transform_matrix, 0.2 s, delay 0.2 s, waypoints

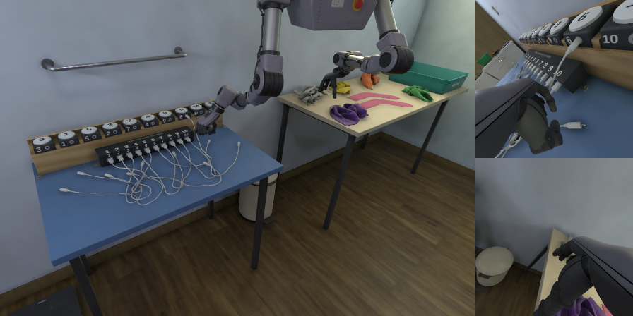R 190 -250 205, 0 0 -100, 100 0 0, 96, tips 15 -12 123, 26 105 124, 5 106 125, -16 106 122, -40 102 103. L 198 423 51, -3 -6 -100, -3 -100 6, 6, tips 15 -31 108, 22 -61 110, 5 -44 74, -11 -40 66, -27 -38 59. Base. Camera -964 769 695, 77 -34 -54, -38 -92 4
right matrix: -0.001 1.000 0.000 0.190 1.000 0.001 0.000 -0.250 0.000 0.000 -1.000 0.205; gripper: 0.096; thumb: 0.015 -0.012 0.123; index: 0.026 0.105 0.124; middle: 0.005 0.106 0.125; ring: -0.016 0.106 0.122; little: -0.040 0.102 0.103
left matrix: 0.999 -0.031 -0.032 0.198 -0.033 -0.998 -0.060 0.423 -0.030 0.061 -0.998 0.051; gripper: 0.006; thumb: 0.015 -0.031 0.108; index: 0.022 -0.061 0.110; middle: 0.005 -0.044 0.074; ring: -0.011 -0.040 0.066; little: -0.027 -0.038 0.059
base: 0.000 0.000 0.000

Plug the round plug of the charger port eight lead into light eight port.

left matrix: 0.986 -0.161 -0.032 0.195 -0.163 -0.985 -0.056 0.420 -0.023 0.060 -0.998 0.025; thumb: 0.015 -0.031 0.109; index: 0.022 -0.061 0.109; ring: -0.012 -0.040 0.066
